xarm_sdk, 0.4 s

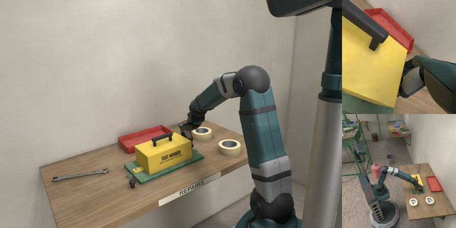R 499 -273 887, -8 5 -99, 83 -55 -10, 36, tips 15 22 125, 21 72 125, 4 72 125. Base. Camera -68 630 1434, 55 -76 -34, -82 -56 -7
arm.set_servo_cartesian([499.0, -273.3, 886.7, -174.2, 0.1, 56.5])
arm.set_gripper_position(315)
arm.move_thumb(15.4, 21.6, 124.6)
arm.move_index(21.3, 72.4, 125.0)
arm.move_middle(3.8, 72.0, 125.1)
base.move(0.0, 0.0, 0.0)

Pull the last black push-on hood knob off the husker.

arm.set_servo_cartesian([499.4, -273.4, 886.8, -174.3, 0.2, 56.5])
arm.set_gripper_position(226)
arm.move_thumb(15.4, 26.6, 124.6)
arm.move_index(21.3, 68.4, 125.0)
arm.move_middle(3.8, 67.0, 125.1)
base.move(0.1, 0.0, 0.0)
